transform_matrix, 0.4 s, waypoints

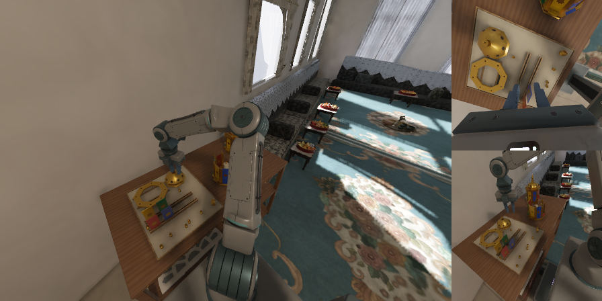R 533 -56 261, 0 0 -100, -90 -44 0, 30. Base. Camera -13 121 796, 58 -54 -61, -68 -74 1
matrix: 0.439 -0.899 0.002 0.533 -0.899 -0.439 -0.002 -0.056 0.003 -0.001 -1.000 0.261; gripper: 0.030
base: 0.000 0.000 0.000

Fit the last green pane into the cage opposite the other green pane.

matrix: 0.069 -0.998 0.007 0.541 -0.998 -0.069 -0.001 0.035 0.002 -0.007 -1.000 0.214
